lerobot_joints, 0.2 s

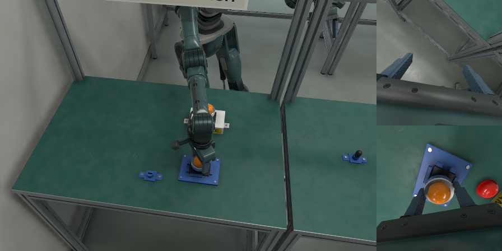R joints 60 30 24 32 -8 -96 -114, 527 -571 55, -1 0 -100, -97 24 1, 59. L joints 21 40 -12 128 -134 98 17, 448 237 149, 49 -18 -85, -35 -94 0, 110. Torso joints 443. Base. Camera 928 -959 943, -48 40 -78, 65 76 -1
{"right_j1.pos": 60.0, "right_j2.pos": 29.6, "right_j3.pos": 23.8, "right_j4.pos": 32.0, "right_j5.pos": -7.7, "right_j6.pos": -96.3, "right_j7.pos": -113.9, "right_grip.pos": 54, "left_j1.pos": 21.1, "left_j2.pos": 39.9, "left_j3.pos": -12.4, "left_j4.pos": 128.0, "left_j5.pos": -133.8, "left_j6.pos": 98.3, "left_j7.pos": 17.1, "left_grip.pos": 100, "t1.pos": 443.2, "forward.pos": 0.0, "left.pos": 0.0, "turn_left.pos": 0.0}

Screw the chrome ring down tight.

{"right_j1.pos": 60.1, "right_j2.pos": 28.7, "right_j3.pos": 26.7, "right_j4.pos": 32.6, "right_j5.pos": -10.8, "right_j6.pos": -96.3, "right_j7.pos": -89.8, "right_grip.pos": 47, "left_j1.pos": 21.1, "left_j2.pos": 39.9, "left_j3.pos": -12.4, "left_j4.pos": 128.0, "left_j5.pos": -133.8, "left_j6.pos": 98.3, "left_j7.pos": 17.1, "left_grip.pos": 100, "t1.pos": 443.2, "forward.pos": 0.0, "left.pos": 0.0, "turn_left.pos": 0.0}
